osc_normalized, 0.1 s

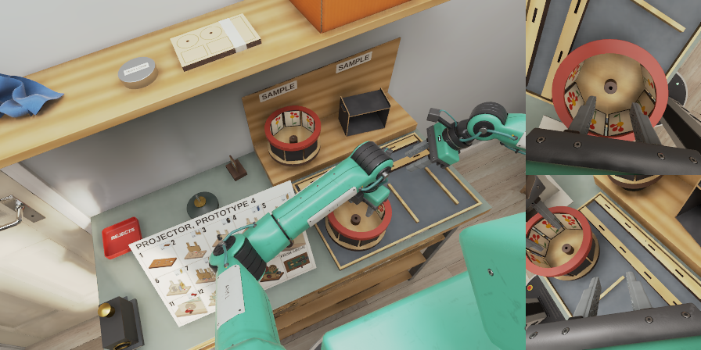R 509 -306 173, 30 50 -81, 86 -50 1, 38. L 460 -128 129, 0 -1 -100, -95 -32 1, 50. Base. Camera 112 181 958, 56 -10 -82, -35 -93 -13

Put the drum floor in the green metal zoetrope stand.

[0.000, 0.000, 0.000, 0.000, 0.000, 0.000, 0.31, 0.000, 0.000, -0.014, 0.000, 0.000, 0.000, 0.09, 0.000, 0.000, 0.000]
